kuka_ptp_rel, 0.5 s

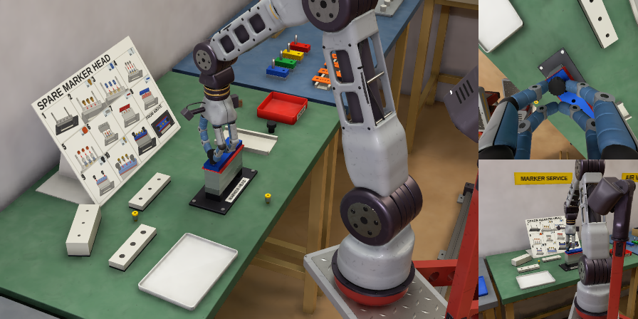R joints 66 13 117 0 50 18, 477 -407 147, -1 1 -100, 12 -99 -1, 22, tips 19 -20 147, 18 18 146, -18 6 143, -18 -7 143. Torso joints 378. Base. Camera 1003 909 1078, -33 -76 -56, -91 41 0

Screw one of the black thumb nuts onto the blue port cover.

PTP_REL {A1 -1.93, A2 -1.28, A3 2.00, A4 0.27, A5 -0.90, A6 64.94}
GRIP(6.7)
SET_thumb({thumb_x 0.0, thumb_y 1.6, thumb_z -0.7})
SET_middle({middle_x 0.0, middle_y -0.4, middle_z -1.1})
